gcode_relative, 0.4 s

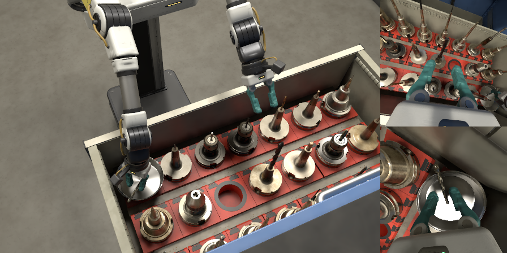R 645 -238 61, 22 -22 -95, -69 -72 1, 22. L 671 142 298, 74 1 -67, 2 -100 0, 32. Camera 1107 -263 1117, -47 21 -86, 39 92 0

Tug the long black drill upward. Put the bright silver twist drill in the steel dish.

T1 G91 G1 X6.1 Y-5.0 Z-16.6 A-0.1 B-0.6 C0.5 S22.0
